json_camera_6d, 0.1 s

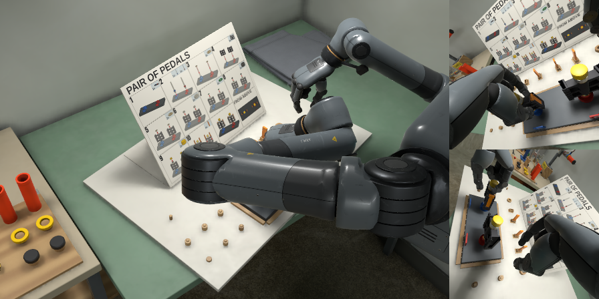R 219 -120 1354, -1 71 70, -98 15 -16, 14, tips 17 25 124, 25 67 125, 6 44 75, -13 40 67. L 138 22 1237, 0 71 71, 90 31 -31, 10, tips 17 -28 123, 25 -65 125, 6 -44 75, -13 -41 67. Base. Camera 1045, 0 -71 -71
{"right": {"position": [0.219, -0.120, 1.354], "rotation": [0.220, 0.686, -0.693, -0.975, 0.149, -0.163], "gripper": 0.014, "thumb": [0.017, 0.025, 0.124], "index": [0.025, 0.067, 0.125], "middle": [0.006, 0.044, 0.075], "ring": [-0.013, 0.040, 0.067]}, "left": {"position": [0.138, 0.022, 1.237], "rotation": [0.444, -0.632, 0.636, 0.896, 0.314, -0.314], "gripper": 0.010, "thumb": [0.017, -0.028, 0.123], "index": [0.025, -0.065, 0.125], "middle": [0.006, -0.044, 0.075], "ring": [-0.013, -0.041, 0.067]}, "base": [0.000, 0.000, 0.000]}

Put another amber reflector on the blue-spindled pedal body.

{"right": {"position": [0.220, -0.120, 1.354], "rotation": [0.219, 0.687, -0.693, -0.976, 0.149, -0.161], "gripper": 0.014, "thumb": [0.017, 0.026, 0.124], "index": [0.026, 0.067, 0.125], "middle": [0.006, 0.044, 0.075], "ring": [-0.013, 0.040, 0.067]}, "left": {"position": [0.137, 0.017, 1.234], "rotation": [0.444, -0.631, 0.636, 0.896, 0.314, -0.314], "gripper": 0.013, "thumb": [0.017, -0.025, 0.123], "index": [0.025, -0.067, 0.125], "middle": [0.006, -0.044, 0.074], "ring": [-0.013, -0.041, 0.066]}, "base": [0.000, 0.000, 0.000]}
